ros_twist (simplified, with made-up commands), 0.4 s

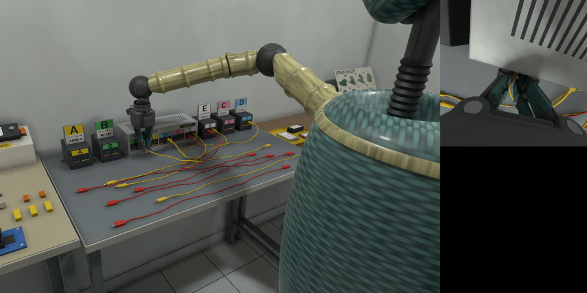R 844 -378 54, -2 0 -100, -48 -88 1, 11. Base. Camera 114 577 598, 36 -84 -41, -91 -42 6

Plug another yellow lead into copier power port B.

twist: {linear: {x: 0.019, y: -0.009, z: 0.001}, angular: {x: 0.00, y: 0.00, z: 0.00}}
gripper: {position: 0.000}
cmd_vel: {linear: {x: 0.000, y: 0.000}, angular: {z: 0.002}}
